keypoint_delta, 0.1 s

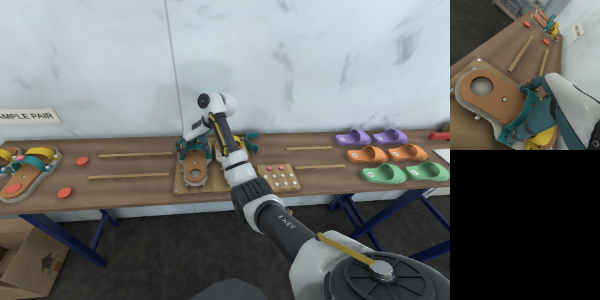R -91 528 513, 1 100 -1, -99 1 -11, 94, tips 15 -9 124, 23 98 127, 7 102 125, -9 40 65, -21 39 59. Base. Head -30 40. Camera 583, 3 71 71, 100 -5 0

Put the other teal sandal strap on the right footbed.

R501470500505499501496499500t500501500i500504499m500500500r500500500l500500500 B500500500 E501500
